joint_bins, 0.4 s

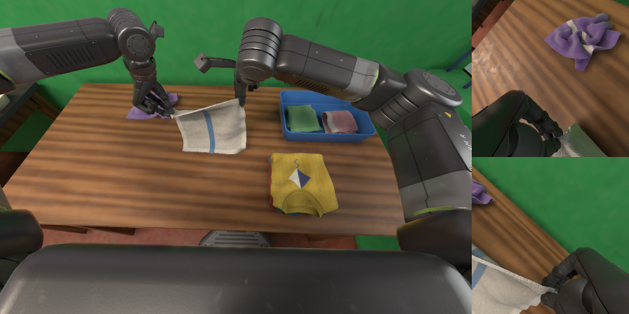R joints 86 21 -76 107 52 -94 74, 482 -5 217, 0 0 -100, 99 10 0, 0, tips 14 41 125, 24 50 125, 6 51 125, -10 43 56, -22 42 51. L joints 106 47 -104 101 90 -93 133, 470 229 181, -8 -42 -90, -16 -89 43, 0, tips 14 -37 124, 24 -48 125, 6 -47 126, -10 -43 56, -22 -42 51. Torso joints 294. Base. Camera 81 3 568, 50 1 -87, 2 -100 0

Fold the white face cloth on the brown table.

122 126 118 103 119 152 116 0 128 128 128 128 128 128 128 128 128 128 128 128 128 128 128 115 114 126 98 121 139 114 0 128 128 128 128 128 128 128 128 128 128 128 128 128 128 128 127 128 128 128
